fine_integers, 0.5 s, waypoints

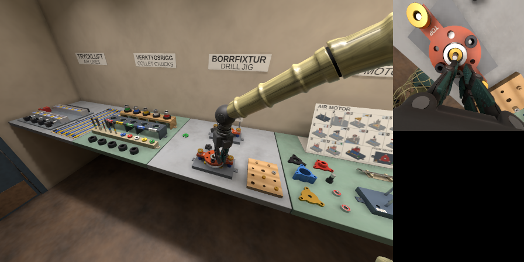R 641 -145 80, 0 0 -100, 17 -99 0, 15. Base. Head -2 31. Camera 138 -4 537, 86 -4 -51, -4 -100 0
64140,-14471,7966,-31295,-2688,-28,1512,0,0,0,-421,5376

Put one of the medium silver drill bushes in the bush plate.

64149,-14509,7831,-31320,-2698,79,800,5,2,1,-402,5377
